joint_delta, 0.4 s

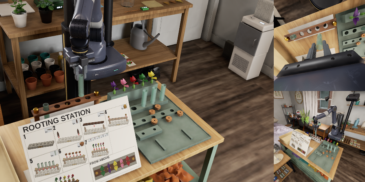R joints 33 27 80 0 74 -33, 438 -241 241, -1 1 -100, -1 100 1, 24. Torso joints 477. Base. Camera 1536 -715 1019, -67 47 -58, 53 85 8

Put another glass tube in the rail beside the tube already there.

R599551429495520403476
